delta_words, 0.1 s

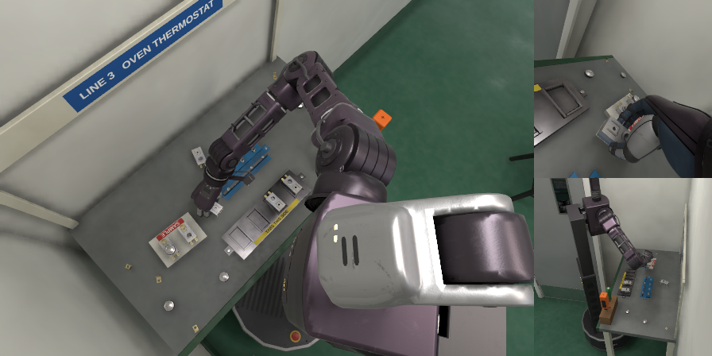R -96 921 223, 0 100 1, -56 0 -83, 25, tips 13 20 104, 20 57 105, 6 57 105, -9 35 47, -18 35 43. Base. Camera 1824, 6 95 32, 100 -6 0

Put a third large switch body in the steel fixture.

R right 46 down 3 near 43 cw 5 close 14t502522493i499489497m499489496r500500500l500500500 B500500500
